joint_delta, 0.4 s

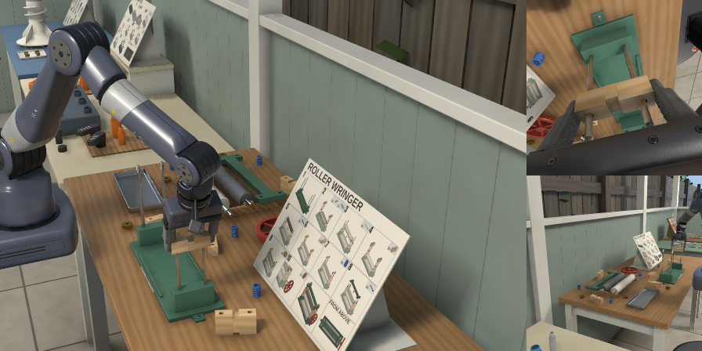R joints 55 48 71 12 80 -149, 363 -355 179, 0 37 -93, -100 1 0, 85. Torso joints 532. Base. Camera -2 -1599 898, 36 84 -41, 92 -40 -1

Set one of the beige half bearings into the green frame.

R512579478524493472496 B500500500
